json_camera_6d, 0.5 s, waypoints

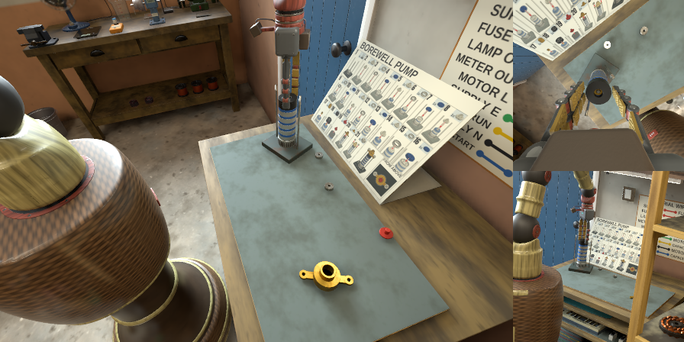R 89 -212 687, 8 69 72, -25 71 -66, 59. Base. Camera 555, -8 -69 -72
{"arm": {"position": [0.089, -0.212, 0.687], "rotation": [0.964, 0.128, -0.231, -0.252, 0.712, -0.655], "gripper": 0.059}, "base": [0.000, 0.000, 0.000]}

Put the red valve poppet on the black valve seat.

{"arm": {"position": [0.089, -0.222, 0.675], "rotation": [0.967, 0.123, -0.224, -0.243, 0.718, -0.652], "gripper": 0.064}, "base": [0.000, 0.000, 0.000]}
